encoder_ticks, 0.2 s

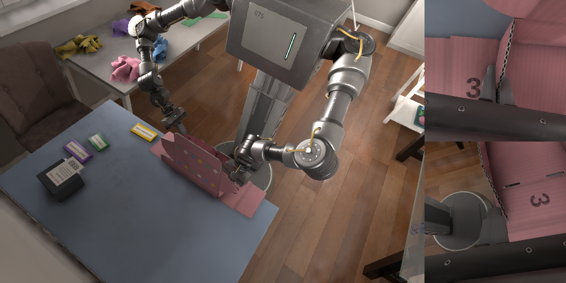R joints 38 51 -82 102 -35 2 -151, 361 -178 38, -2 71 -71, 100 2 0, 0. L joints 70 16 -125 102 -44 -51 -19, 451 126 19, 42 -5 -91, -11 -99 0, 2. Torso joints 852. Base. Camera 961 304 1016, -53 -30 -79, -60 79 10
2482,2630,1117,3207,1653,2074,330,0,2844,2233,625,3212,1546,1471,1832,2,852,0,0,2048

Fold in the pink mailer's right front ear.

2509,2599,1122,3167,1630,2090,340,0,2837,2227,622,3196,1549,1477,1827,1,852,0,0,2048
